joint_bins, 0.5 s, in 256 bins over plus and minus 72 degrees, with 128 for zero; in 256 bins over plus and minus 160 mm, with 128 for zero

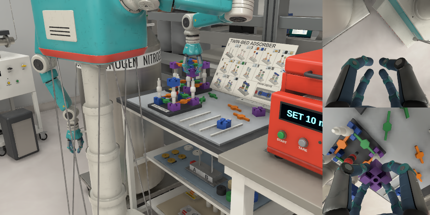R joints 60 59 -76 120 -108 78 -1, 365 -228 1040, 1 0 -100, -25 -97 0, 34, tips 0 -24 122, 23 0 122, 0 23 122, -24 0 122. L joints -2 29 -70 51 -160 24 -36, 82 341 592, 0 0 -100, 0 -100 0, 20, tips 0 17 123, 17 0 123, 0 -17 123, -17 0 123. Torso joints 649. Base. Camera -755 -1005 1361, 71 62 -34, 64 -76 -4

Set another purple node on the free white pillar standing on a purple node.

127 128 127 127 127 127 128 38 128 128 128 127 128 127 128 127 128 128 128 127 128 128 128 128 128 128 128 40 128 128 128 128 128 128 128 128 128 128 128 128 128 128 128 128
